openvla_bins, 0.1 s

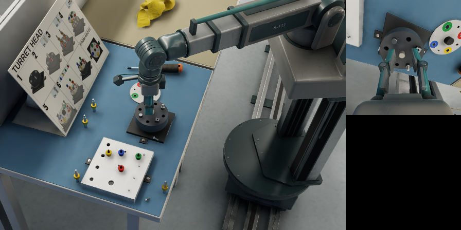R -78 -30 1529, -7 63 78, -12 -78 62, 34. Camera 2065, 7 -63 -78

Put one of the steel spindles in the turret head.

112 125 129 128 128 128 89
